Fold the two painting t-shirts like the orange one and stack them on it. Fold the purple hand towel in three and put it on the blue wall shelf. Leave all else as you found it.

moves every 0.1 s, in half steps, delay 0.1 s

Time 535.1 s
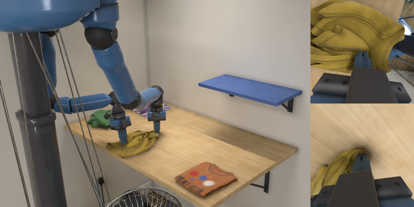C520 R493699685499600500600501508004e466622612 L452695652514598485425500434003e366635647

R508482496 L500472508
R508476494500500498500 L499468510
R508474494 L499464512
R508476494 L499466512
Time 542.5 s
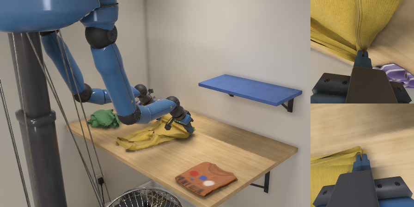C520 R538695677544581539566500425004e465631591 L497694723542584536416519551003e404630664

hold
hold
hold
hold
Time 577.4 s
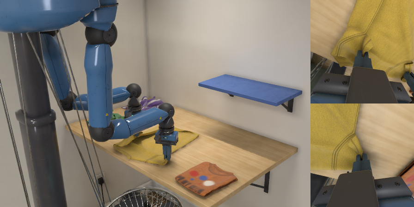C520 R505697611500600500596500471005e441635563 L469687652500600500591500458004e389635649

L513520483500488500500
L511520487500488500500
L509518489500490500500
L509518491500490500500
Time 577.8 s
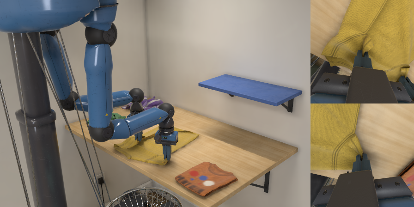C520 R505697611500600500596500471005e441635563 L471691648500600500594500466004e392635649

L509516491500492500500
L506514492500494500500
hold
L500502498498498498500
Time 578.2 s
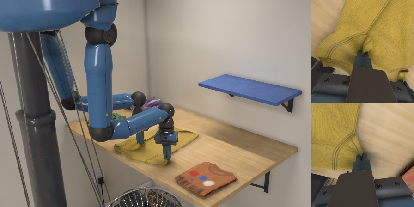C520 R505697611500600500596500471005e441635563 L473695647499600500596501471004e393634649

hold
hold
L502500500500500500510
L504500500500500500506
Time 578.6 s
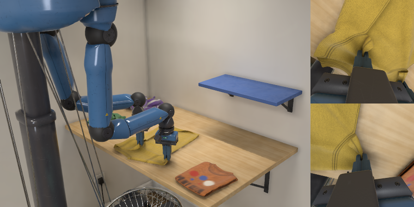C520 R505697611500600500596500471005e441635563 L473695647500600500596499472004e393634649

L506500498
L506500498500500500512
L506500498
L506500496500500500510
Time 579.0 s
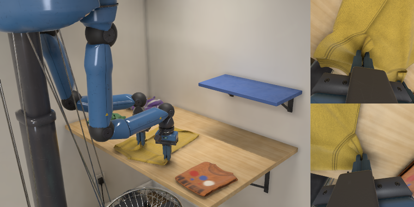C520 R505697611500600500596500471005e441635563 L474695646500600500596499471012e394634649

L506500496
L508500496500500500518
L510500497
L510500497500500500509
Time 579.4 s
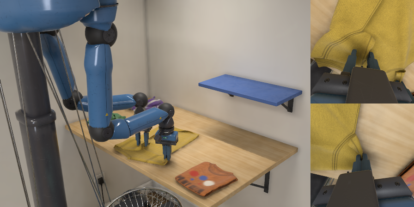C520 R505697611500600500596500471005e441635563 L476695646500600500596499471032e396634648

L510500497
L512500497500498500504
L514500497
L514498497500500500505
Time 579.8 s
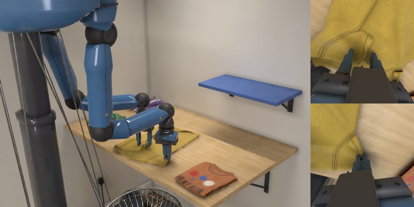C520 R505697611500600500596500471005e441635563 L479695645500600500596500472045e399633648

L514498497
L512496497
L508486496500502500500
L504476496500504500500
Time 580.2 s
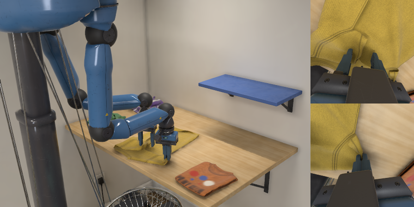C520 R505697611500600500596500471005e441635563 L481695644500600500596500472050e401632648

L504466498500504500500
L504460498500504500500
L502464500500506500500
L500474506500512500497
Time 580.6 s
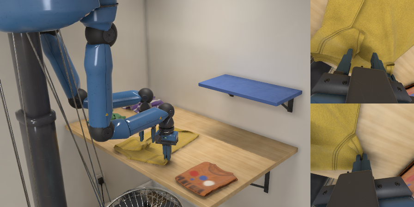C520 R505697611500600500596500471005e441635563 L482687644500600500595500468050e402632648

L495482518500518500500
L486486529500522500500
L477488543500524500500
L471488552500526500497
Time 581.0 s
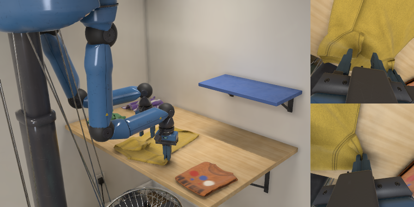C520 R505697611500600500596500471005e441635563 L481684647501600499590499457047e401633649

L468490562502526500500
L466492566502524502500
L464494568500524502500
L466494566500524500496
